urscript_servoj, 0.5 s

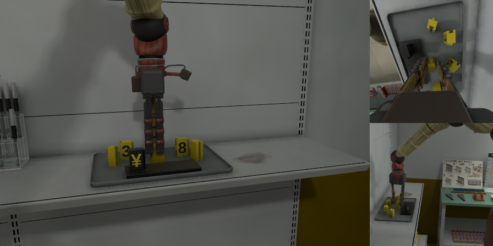R joints 20 44 21 67 0 48 -110, 708 -244 59, 0 0 -100, 100 -1 0, 32. Torso joints 435. Base. Camera 3 -209 255, 97 -15 -21, -16 -99 -1
servoj([0.3479, 0.7682, 0.3595, 1.1715, 0.0023, 0.8323, -1.9126])
rq_move(194)
set_torso([0.435])
set_base([0.000, 0.000, 0.0000])

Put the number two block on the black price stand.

servoj([0.3482, 0.7675, 0.3598, 1.1727, 0.0029, 0.8324, -1.9130])
rq_move(223)
